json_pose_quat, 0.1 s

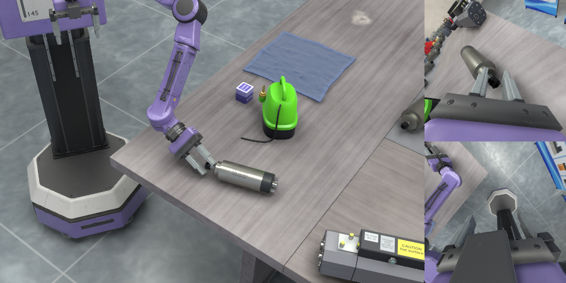R 421 50 1156, 0 0 -100, 0 -100 0, 94. L 666 347 788, 77 46 -44, 5 -72 -69, 31. Camera 1751 -13 2007, -68 23 -70, 31 95 2
{"right": {"position": [0.421, 0.050, 1.156], "rotation": [0.000, 1.000, 0.000, 0.000], "gripper": 0.094}, "left": {"position": [0.666, 0.347, 0.788], "rotation": [0.345, -0.836, 0.139, -0.404], "gripper": 0.031}}

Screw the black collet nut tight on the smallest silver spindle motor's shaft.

{"right": {"position": [0.421, 0.051, 1.156]}, "left": {"position": [0.666, 0.347, 0.789], "rotation": [0.347, -0.835, 0.140, -0.403]}}
